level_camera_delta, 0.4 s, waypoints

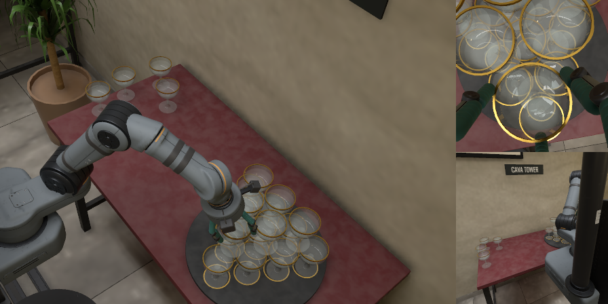R 110 1168 769, 26 94 22, 91 -17 -37, 90. Base. Camera 1416, 6 75 66, 100 -8 0

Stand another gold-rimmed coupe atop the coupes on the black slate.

R501510502500500499487 B500500500
